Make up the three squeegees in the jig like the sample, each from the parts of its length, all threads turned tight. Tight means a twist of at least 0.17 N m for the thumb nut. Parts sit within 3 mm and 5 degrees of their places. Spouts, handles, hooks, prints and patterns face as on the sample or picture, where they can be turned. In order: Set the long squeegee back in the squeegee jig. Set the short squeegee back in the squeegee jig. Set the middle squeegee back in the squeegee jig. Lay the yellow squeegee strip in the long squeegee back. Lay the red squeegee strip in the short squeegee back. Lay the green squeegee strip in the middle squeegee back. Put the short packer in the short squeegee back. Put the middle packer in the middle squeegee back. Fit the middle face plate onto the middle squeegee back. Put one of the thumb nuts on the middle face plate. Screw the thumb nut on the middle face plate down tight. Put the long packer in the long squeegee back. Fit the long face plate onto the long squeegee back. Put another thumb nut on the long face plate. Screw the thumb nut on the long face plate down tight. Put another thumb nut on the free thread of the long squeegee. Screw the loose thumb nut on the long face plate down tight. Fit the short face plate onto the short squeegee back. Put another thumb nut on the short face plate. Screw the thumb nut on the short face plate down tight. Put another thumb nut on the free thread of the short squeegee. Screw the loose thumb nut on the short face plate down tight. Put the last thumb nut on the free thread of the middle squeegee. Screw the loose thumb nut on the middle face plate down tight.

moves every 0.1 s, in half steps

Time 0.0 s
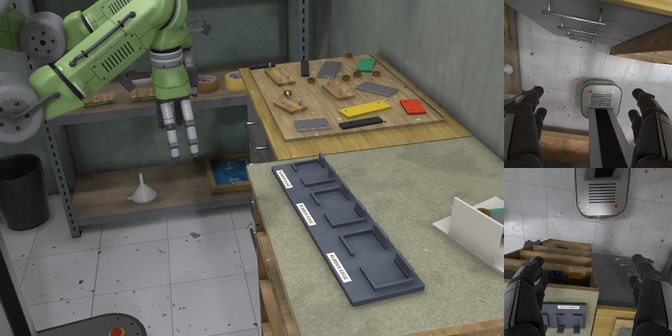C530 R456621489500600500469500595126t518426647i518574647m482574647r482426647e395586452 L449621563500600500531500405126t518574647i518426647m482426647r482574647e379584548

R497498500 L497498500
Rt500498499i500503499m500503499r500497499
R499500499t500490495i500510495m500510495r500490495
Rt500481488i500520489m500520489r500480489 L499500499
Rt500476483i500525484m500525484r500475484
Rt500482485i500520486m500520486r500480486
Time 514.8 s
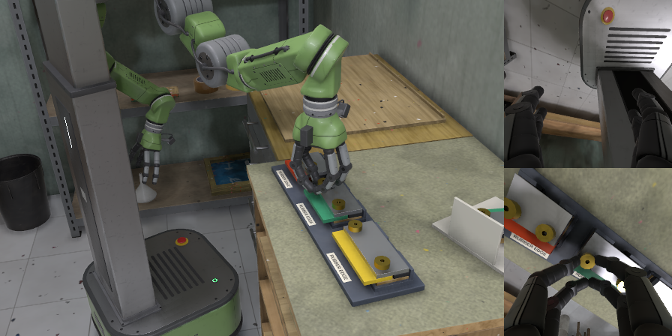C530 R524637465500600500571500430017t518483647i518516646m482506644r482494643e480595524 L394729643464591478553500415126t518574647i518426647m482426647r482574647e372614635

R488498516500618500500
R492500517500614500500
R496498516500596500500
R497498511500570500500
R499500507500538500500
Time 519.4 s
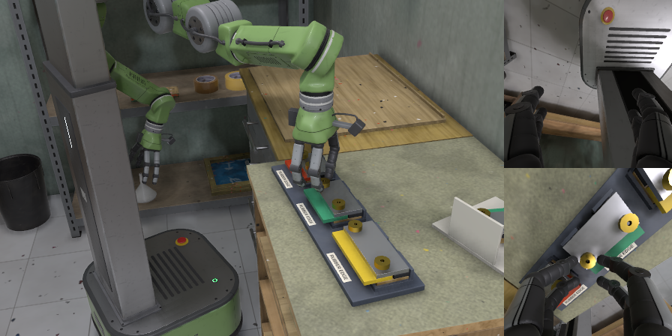C530 R523637470500600500451500413027t518478647i518521647m482521646r482479646e476578530 L394729643464591478553500415126t518574647i518426647m482426647r482574647e372614636

hold
Rt501504499i500497499m500498500r500502500
R500498503500502500500t501506499i500494499m500496500r500507500
R500496503500506500500i500495500r500509501
R500496503500512500500t500505500i500501500m500496500r500504500
R502498504500526500500t500499500i500501500m500496500r500504500
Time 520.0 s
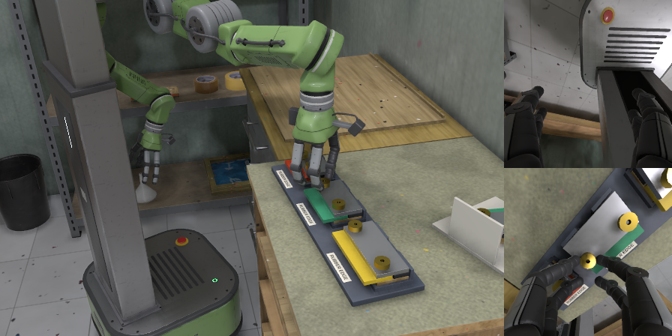C530 R524636470500600500448500415021t519482647i518519647m482517646r482486647e476578530 L394729643464591478553500415126t518574647i518426647m482426647r482574647e372614636

R503498506500546500500m500496501
R507498510500576500500m500496500
R512498511500602500500t500505498i500494498m500497498r500504498
R516500510500614500500t500509497i500489496m500493496r500509496
R516498507500616500500t500511497i500486495m500490495r500512495e510510498
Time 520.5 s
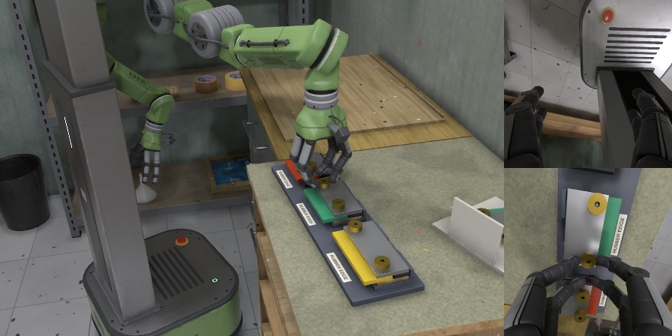C530 R526636472500600500405500469020t519483646i518519646m482512645r482490645e477581531 L394729643464591478553500415126t518574647i518426647m482426647r482574647e372614636

R514498502500616500500
R514498500500618500500m500495498r500505498
R515498495500618500500
R514498494500618500500
R511498491500618500500
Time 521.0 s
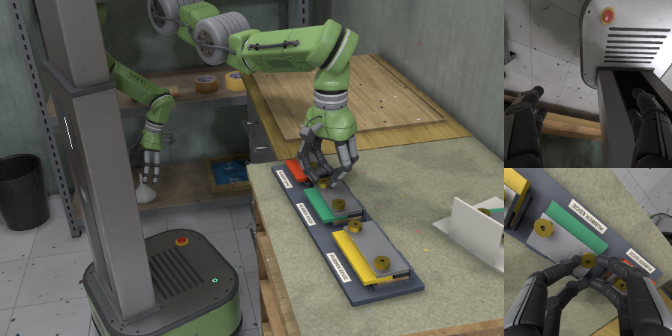C530 R530636471500600500426500567018t519484646i518518646m482508643r482495643e480584528 L394729643464591478553500415126t518574647i518426647m482426647r482574647e372614635

R508498488500618500500
R505498486500618500500
R502498486500618500500
R498498484500616500500
R495498485500618500500
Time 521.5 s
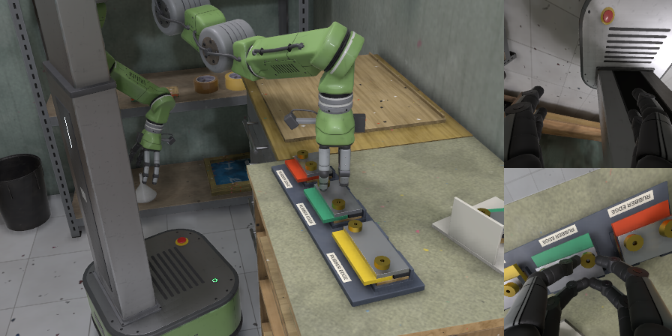C530 R532636467500600500521500598018t519483647i518518646m482508643r482495643e483587525 L394729643464591478553500415126t518574647i518426647m482426647r482574647e372614635

R491500486500618500500
R488498489500618500500
R486498492500618500500
R486500495500616500500
R483500498500616500500
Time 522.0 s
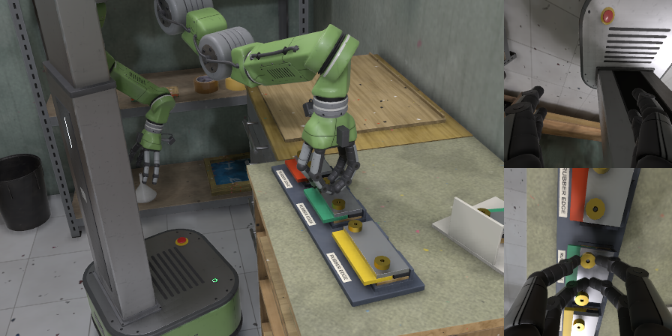C530 R529637463500600500595500531018t519483647i518517646m482508643r482495643e482591523 L394729643464591478553500415126t518574647i518426647m482426647r482574647e372614635

R483498500500618500500
R483498503500618500500
R485498507500618500500
R486500512500618500500
R488500513500614500500t500511496i500489497
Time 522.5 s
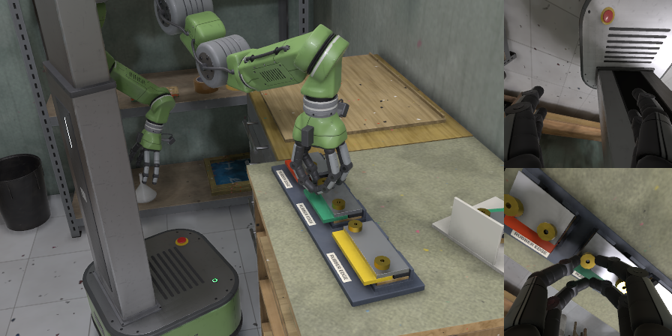C530 R524637465500600500574500433018t519483647i518517646m482508643r482495643e480595524 L394729643464591478553500415126t518574647i518426647m482426647r482574647e372614636

R492498512500594500500
R495498509500570500500
R497498506500538500500
hold
hold
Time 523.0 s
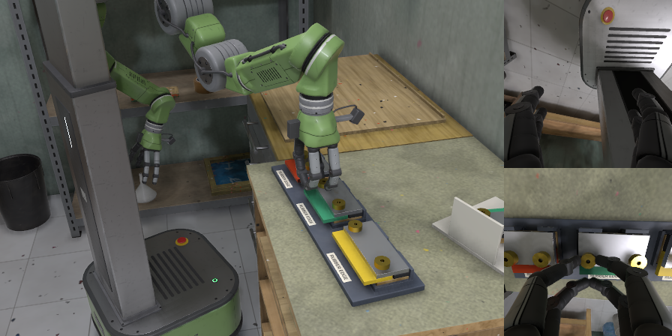C530 R523637466500600500530500405018t519483647i518518647m482508643r482495643e479598525 L394729643464591478553500415126t518574647i518426647m482426647r482574647e372614636

Rt500508497i500491497m500497499r500503499
R500498500500496500500t500503499i500497499m500499500r500501500
R500498500500490500500t500499500i500501500m500501500r500499500
R501498499499484499500t500499500m500501500r500499500
R500496497499470499500t500498500i500502500m500502500r500498500
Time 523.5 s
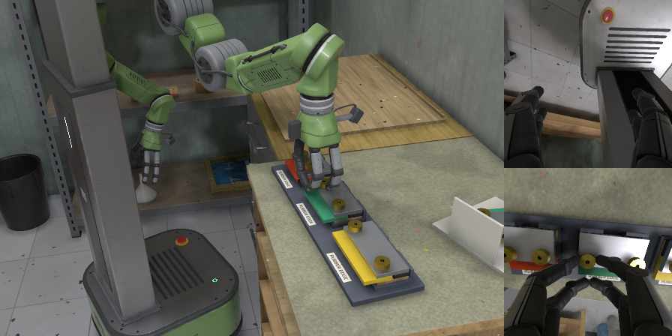C530 R523636466501600500538500408022t519481647i518519647m482509644r482494644e479597525 L394729643464591478553500415126t518574647i518426647m482426647r482574647e372614636

R501494496500452500500t500498500i500503500m500503500r500497500
R505496491499426501500t500496500i500504500m500504500r500496500e506478494 Le501500501
R510496490500402500500t500498500i500502500m500507501r500490501
R513498493500390500500m500508502r500489502
R514498494499388499500m500507503r500490503
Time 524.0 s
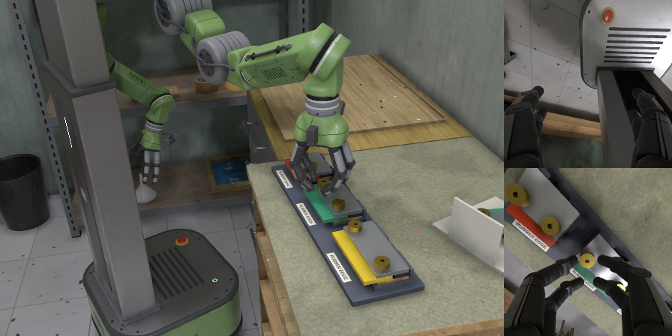C530 R526636464500600500592500461028t519478647i518522647m482517645r482484645e481593523 L394729643464591478553500415126t518574647i518426647m482426647r482574647e372614636

R516498498499388499500m500505502
R516498501500390500500m500503501r500497501
R516498504500390500500
R513498507499388499500r500499500
R512498511499388499500m500501500r500499500
